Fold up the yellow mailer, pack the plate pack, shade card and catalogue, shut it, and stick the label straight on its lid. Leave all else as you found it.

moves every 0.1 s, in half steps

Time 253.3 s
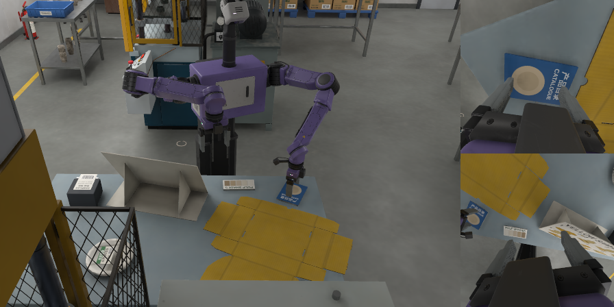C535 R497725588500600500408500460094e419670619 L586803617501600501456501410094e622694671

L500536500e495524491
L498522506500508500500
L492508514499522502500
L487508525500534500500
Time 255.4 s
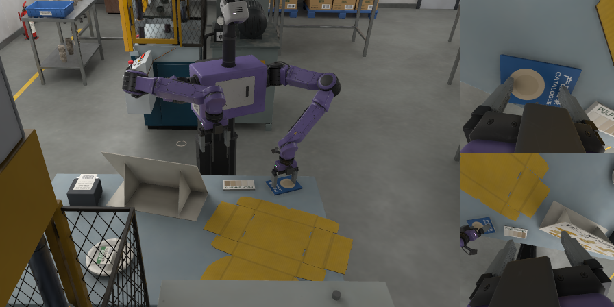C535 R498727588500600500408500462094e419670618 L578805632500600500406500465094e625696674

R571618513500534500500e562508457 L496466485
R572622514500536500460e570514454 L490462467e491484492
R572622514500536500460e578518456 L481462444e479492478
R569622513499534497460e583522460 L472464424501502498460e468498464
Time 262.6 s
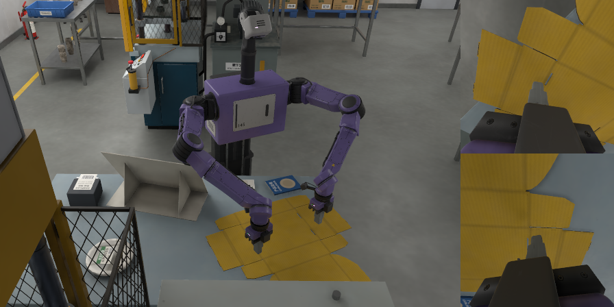C535 R538796516500600500418500443000e474702553 L607796558500600501419500442000e637696621

R426480424500538500500 L615476451500538500500
R428490425500532500500 L614482453500536500500
R435514428500522500500e488524502 L611504465500524500500e501516503
R447536436e504542500 L603534479e506542502
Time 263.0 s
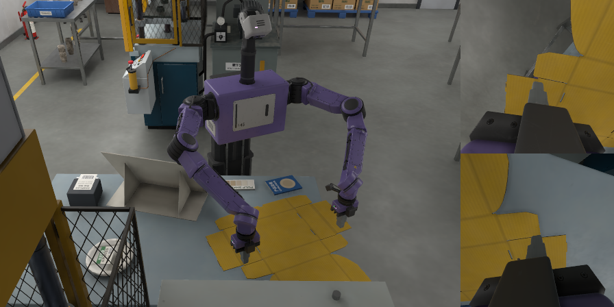C535 R525796503501600500409501459000e469702554 L628795550499600501409500458000e640700623

R466554457 L571558492499504497500e500552500
R485556480 L536564498e494550498
R496542498 L508548501
hold
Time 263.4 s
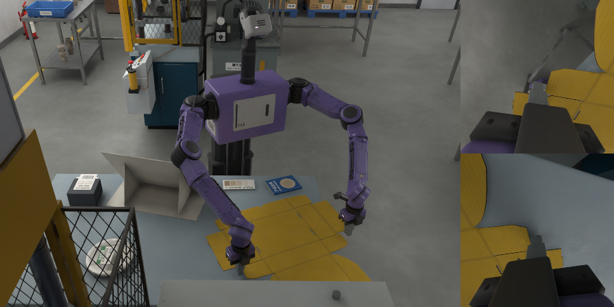C535 R522805499500600500409500459000e472710554 L635805549500600501409501459000e639709622

R499504502
hold
hold
R502510505500502500500 L497514497500502500500
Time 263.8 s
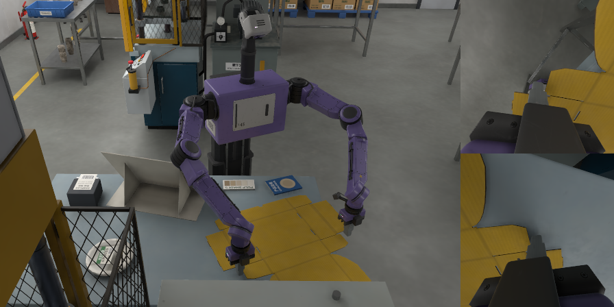C535 R522805499500600500409500459000e472710554 L634805550500600501409501459000e639709622

R501518509500504500500 L492524492500504500500
R505518513 L487522490
R512508512 L482510490500502500500
R519502511 L480502491
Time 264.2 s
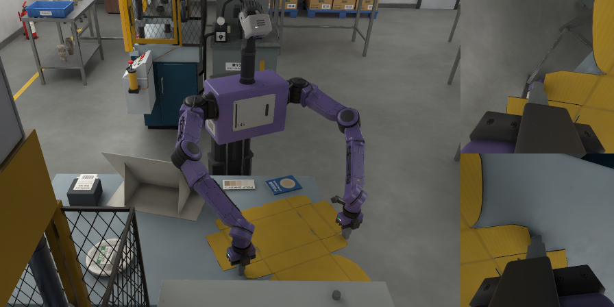C535 R523807501500600500408500461000e472711554 L632808548500600501408501461000e636711620

R520500509 L482500492
R518498508 L483498493
hold
R517496507 L483496495
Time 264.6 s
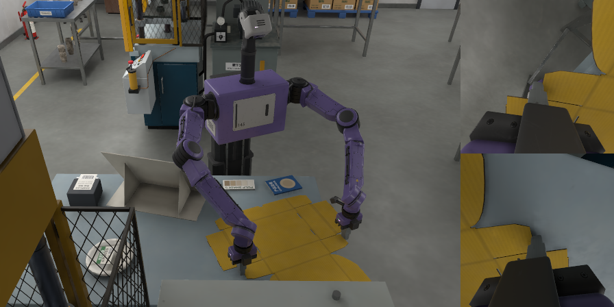C535 R523807501498600499408498461000e474710554 L632808548502600502408503461000e635711619

R517492507 L483492495
R517488507 L483486495
R517484507503500493500 L483480495497500507500
R517478507506500485500 L483476495493500517500
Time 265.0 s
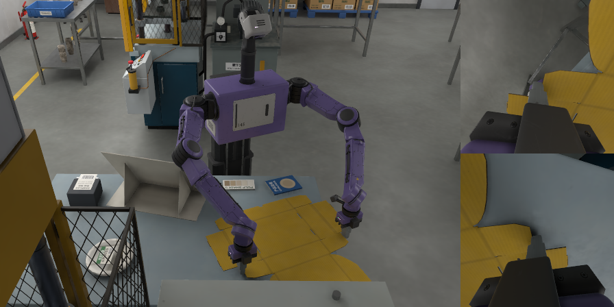C535 R524806501499600499408499461000e473709554 L632806548502600501408502461000e636710620

R518472508511500474500 L481472494489500526500
R520466509514500467500 L481468494486500533500
R520464509515500465500 L479464493486500533500e535504535
R526462511513500469500 L476462490487500531500e530506532
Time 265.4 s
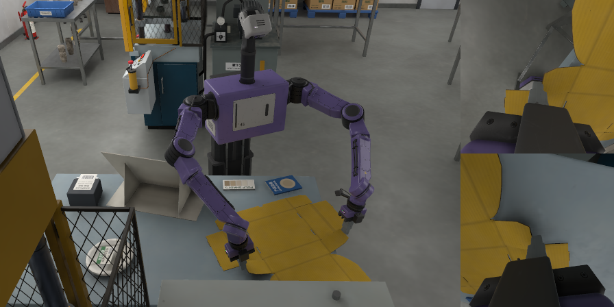C535 R525799502516598507409518462000e467708554 L630799547484599494409483461000e641709625

R528464512511498474500 L472462488489500526500
R531466513509498480500 L469466487491500520500
R526476511506500485500 L474474489494500515500
R502500501502500496500 L500500500498500504500
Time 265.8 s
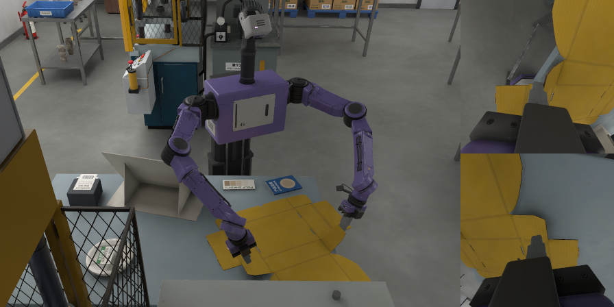C535 R530794504527596511412529463000e463708555 L625794545473596489412471462000e644708628

R466524483496500509500e497512501 L536524513504500491500
R456552481493500517500 L544552519507500483500
R464568487492500518500 L534568517508500482500
R482554492494500513500 L518552508506500487500
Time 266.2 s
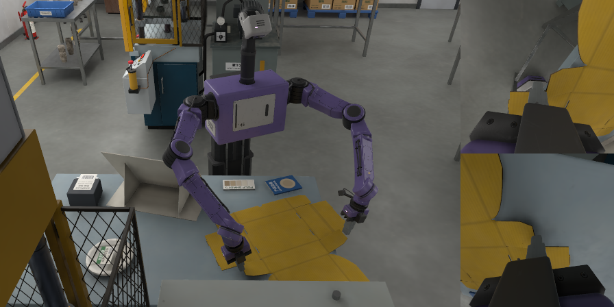C535 R523803501518598508410519462000e464711555 L632803548482598493410481461000e643711627

hold
hold
hold
L499500502
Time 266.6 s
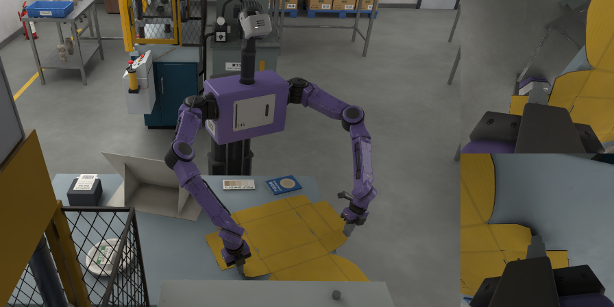C535 R522805501517598507409518462000e466712554 L633805548484598494409483461000e642712626

hold
hold
hold
hold
L500500500
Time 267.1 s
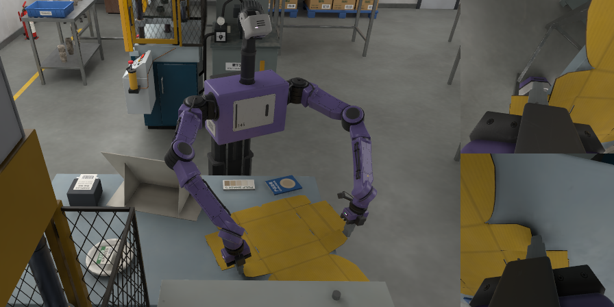C535 R522805501517598507409518462000e466712554 L633805548484598494409483461000e642712626

hold
hold
R498498499498500504500 L500462500e511484509
R496496500497500507500 L496428498
R496492500496500509500 L483414493501500498500
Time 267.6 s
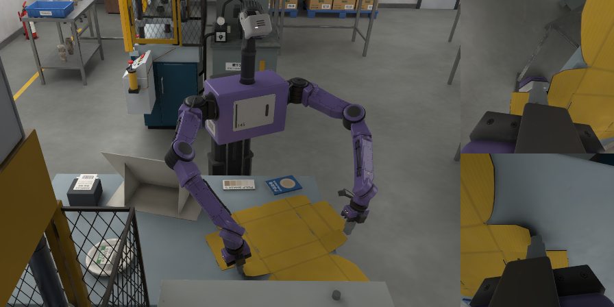C535 R522805501515599506409516462000e466711554 L633799548484598494409483461000e644709627

R495492502496500509500 L464434489502502494500
R494492499496500509500 L439464476503502493500
R494496499496500509500 L419490465504500491500e455492452
R494494498497502507500 L406504460505500489500e441502444
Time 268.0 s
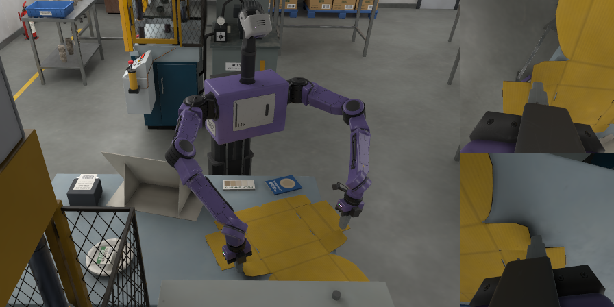C535 R521803501509600504408510461000e467709554 L623791544488599495409487462000e640703623

R496494498497502507500 L402506460505500489500e433506443
R496492500496500509500 L404506461505500489500e426510444
R495494502496500509500 L404508461505500489500
R496494500496500509500 L404508461505502489500
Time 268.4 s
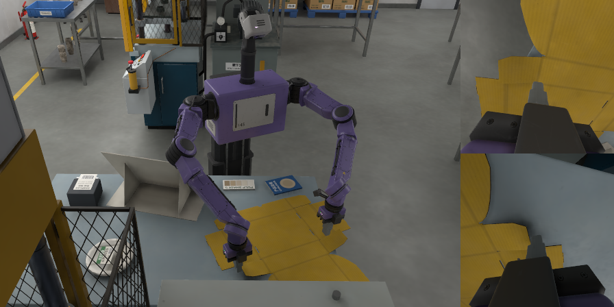C535 R520802501504600501408504462000e468707554 L606792537495600499408495461000e627705613

R496496498497500507500 L409510463503502488500
R498504499 L435528474
R499510502 L466550488
R501514503 L491564496
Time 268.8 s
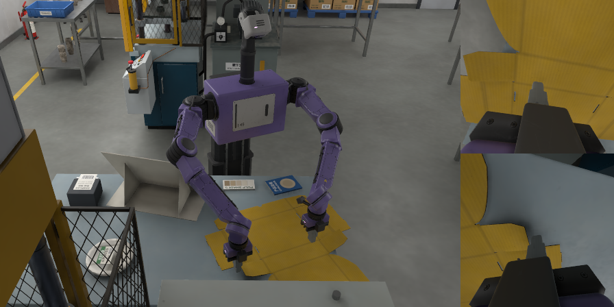C535 R520802501501600500408500462000e469707554 L592797531500600501408501462000e612710606

R502516501 L500566500500500500500
R500518500 L502556501
R498516499 L500540500
R500510500 L500522500
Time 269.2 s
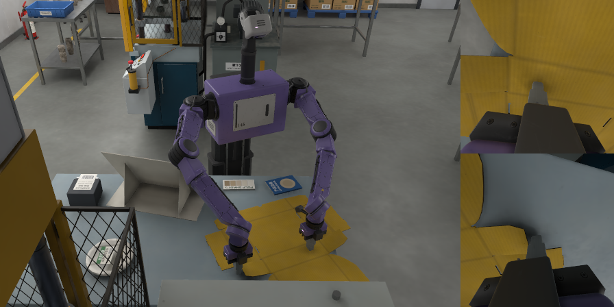C535 R520805501500600500408500462000e470709554 L593807531500600501408501462000e607717606

hold
hold
hold
R501502498
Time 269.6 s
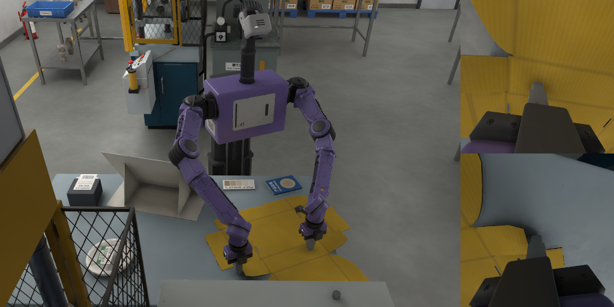C535 R520806501500600500408500462000e470709554 L593807531500600500408501462000e607717606

hold
R503506499e497508501
R505512498
R511512500
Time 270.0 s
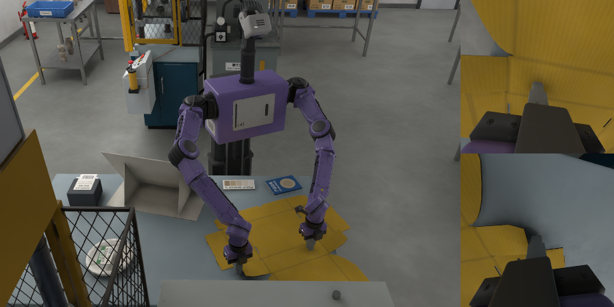C535 R520807501500600500408500462000e470710554 L593807531500600500408501462000e607717606

R516506503
R521504507
R521502507
hold
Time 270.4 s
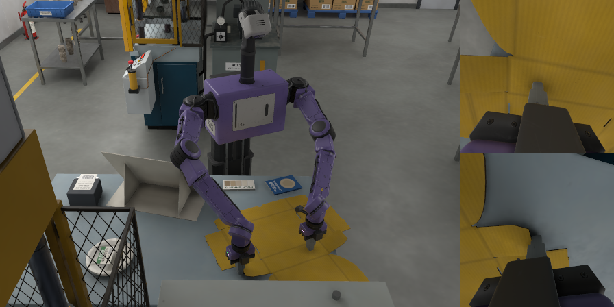C535 R522807502500600500408500462000e472710554 L593807531501600500408501462000e607717606

R515498505
R514498504
R512496503
R513492501
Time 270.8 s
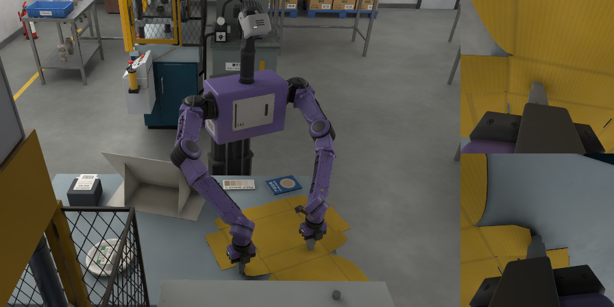C535 R523807502500600499408499461000e472710554 L593807531501600501408501462000e607717606

R513488501
R513482501506502487500
R513476501510502478500
R514470502513500471500
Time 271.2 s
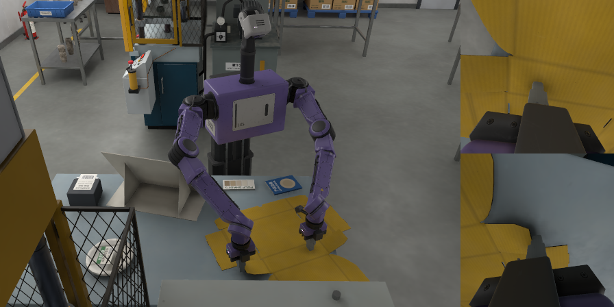C535 R523803503505600502408506462000e469708554 L593807531501600501408501462000e607717606

R514466502513500469500
R518464503513500471500
R520464504510500476500
R522466505508500482500e479502504
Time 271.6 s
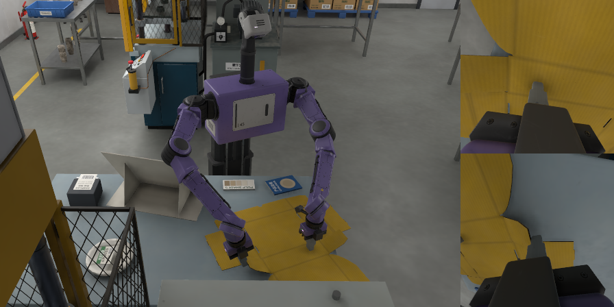C535 R526797504523597509411525463000e463708555 L593807531501600500408501462000e607717606

R517474505506500487500
R492498494500500500500
R466526483497500512500
R457556479494500519500
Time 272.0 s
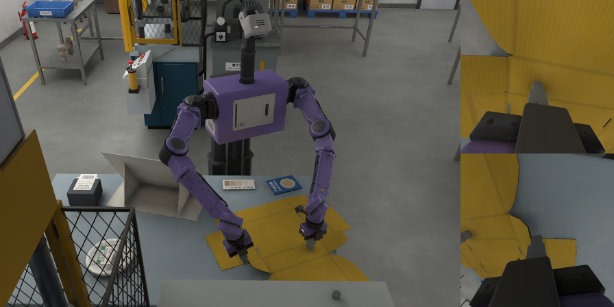C535 R525795503525596510411527463000e461708555 L593807531501600500408501462000e607717606

R468570484494500519500
R482556490494500513500
hold
hold
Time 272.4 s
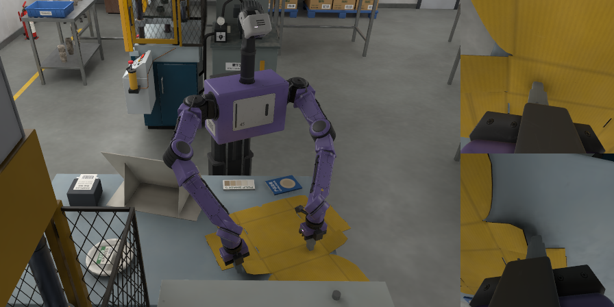C535 R521804501516598507409518462000e465711555 L593807531501600501408501462000e607717606

hold
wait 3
R502504494
hold
hold
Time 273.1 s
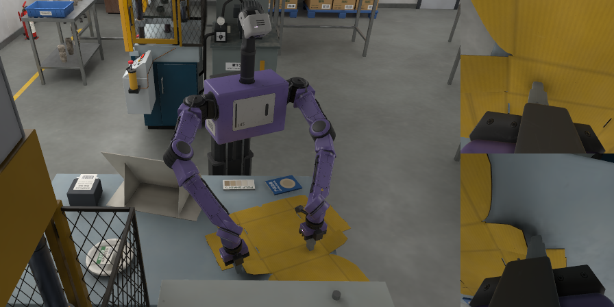C535 R521805501516598507409518462000e465712555 L593807531501600500408501462000e607717606

hold
L498474499e520484504
L502436501
R501502498 L520414504
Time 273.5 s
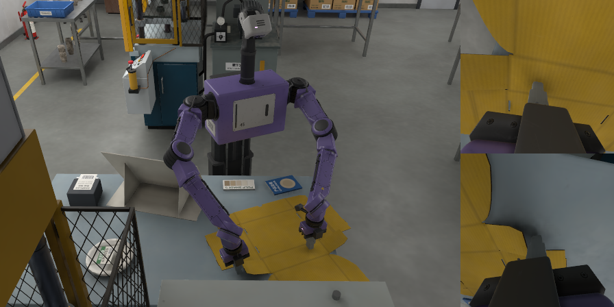C535 R521805501516598507409518462000e465712555 L593803531500600501408501462000e610714606

L542424518
L569452532
L590476539
L602490542e578478542
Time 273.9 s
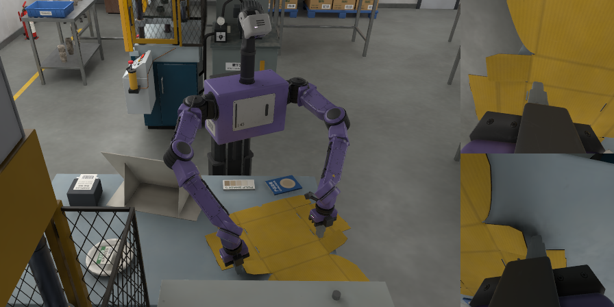C535 R521805501516598507409518462000e465712555 L603792536501600500408501462000e622704610

L605494543e576488546
L605494545
L603496544
L588510538498500506500
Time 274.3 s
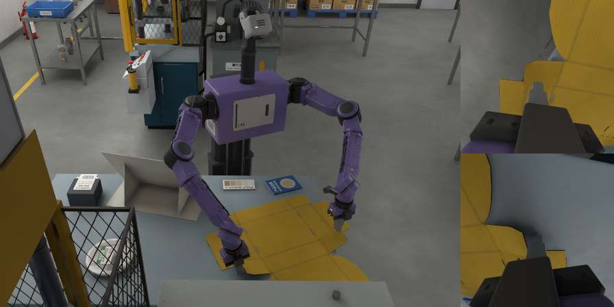C535 R521805501516598507409518462000e465712555 L622791544500600500407500462000e635702619

L570534530495500511500
L540566517493500521500e530554532
L518586508491500526500
L504568502490498522500
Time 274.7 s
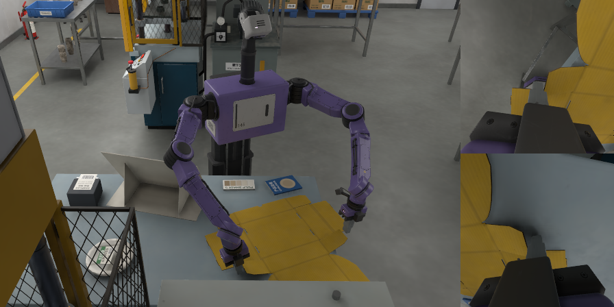C535 R521805501516598507409518462000e465712555 L632801548489599497408488462000e641709625

L500534500
hold
hold
hold
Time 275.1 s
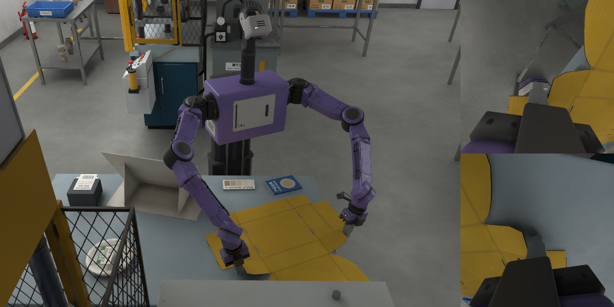C535 R521805501516598507409518462000e465712555 L632805548484599494409483462000e642712626

hold
hold
L500498500
hold
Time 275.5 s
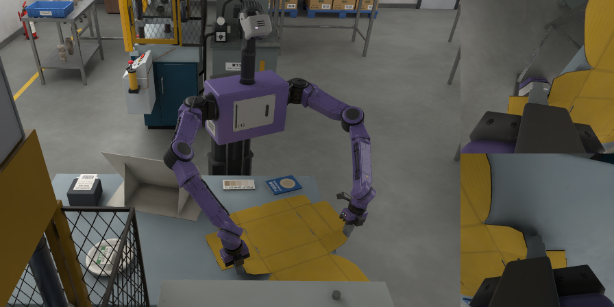C535 R521805501516598507409518462000e465712555 L632805548484599494409483462000e642712626

hold
hold
R506500502 L494496498
R509500504 L489494495
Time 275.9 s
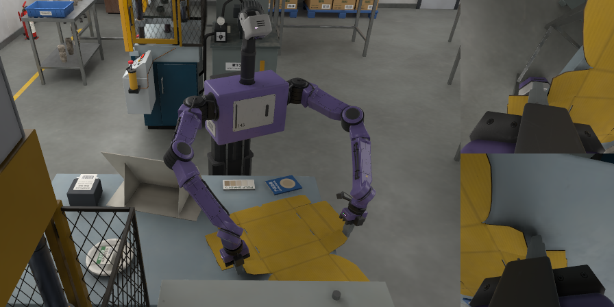C535 R522805501516598507409518462000e465712555 L631805547484599494409483462000e642712626

R515500506501500498500 L483494493499502502500
R517496507502500496500 L483494493498502504500
R518484508504500491500 L482484492496500509500
R520468509506500487500 L482470492495500515500
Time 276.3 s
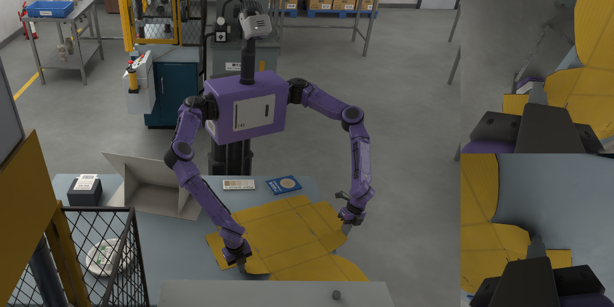C535 R524804502519598508410521463000e465712554 L629803546481598492410479462000e641712625

R526458511507500483500 L476462490495500517500
R531456513507500483500 L470460489493500517500
R535460515506500485500 L464464487494500515500
R540462517506500485500e488500503 L461466485494500515500
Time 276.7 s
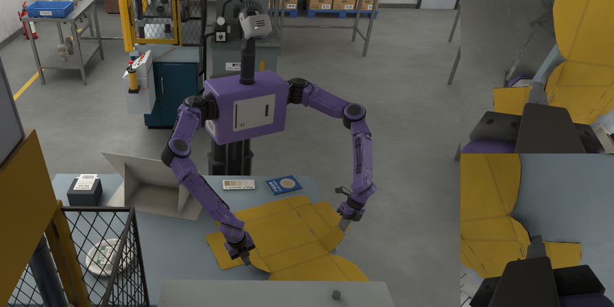C535 R530796504529595512412531464000e463709555 L623796544471595489412469463000e643710627

R547460518508500482500e490500502 L454462480493500517500e501500503
R557460525509500480500e497500501 L443458475491500520500
R575474533507500483500e516498498 L424474469493500517500
R593494538e539502495 L409496463
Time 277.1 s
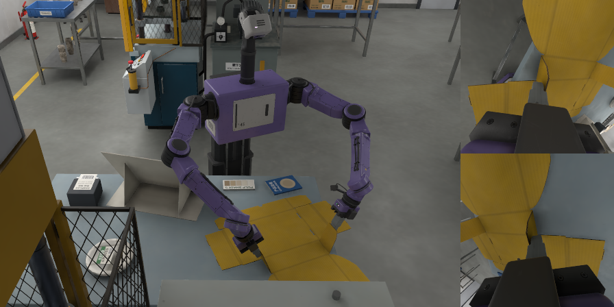C535 R541790509539591516416542465000e463709555 L612790539462591484416459465000e643710627

R598520540e557512494 L404522461
R591540537e563522496 L410540461
R574552530 L427552468
R560556524 L440556476500500500500
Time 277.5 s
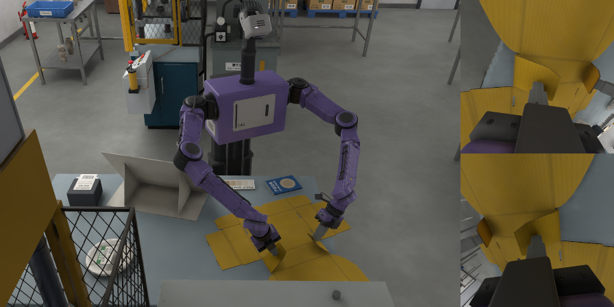C535 R557797515539591517416542465000e474712554 L596797533461591485416458465000e633714618

R540552517 L459552484
R529544513 L472544490
R515526506 L485528495
hold
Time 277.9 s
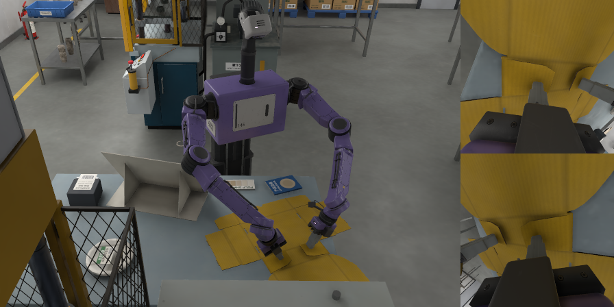C535 R562804517539591517416542465000e481717555 L592804531461591485416458465000e627719615

R500502500
hold
hold
R496496498 L502498501
R487476494 L511478505
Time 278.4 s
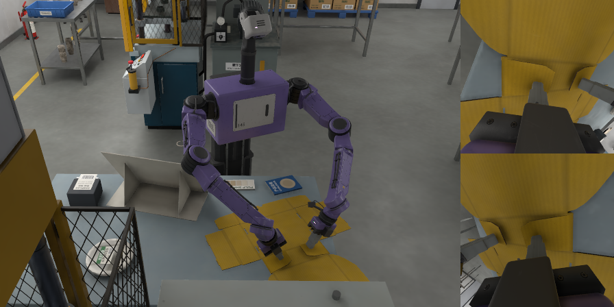C535 R561803517539591517416542465000e480717555 L592804531461591484416458465000e627719615

R472454488 L528454512
R448436480 L552434520
R428434471e434466497 L574432530
R411444464e427476503 L591444537e562468548
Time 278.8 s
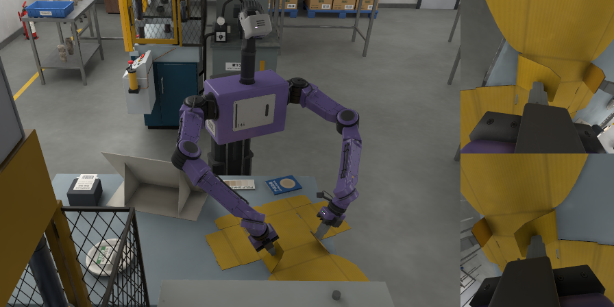C535 R551793513539591516416542465000e472711554 L602793535461591484416458465000e635712619

R409462463500500500500 L593462538e556482552
R435480474 L564480528
R470492489
R494498498 L506498502
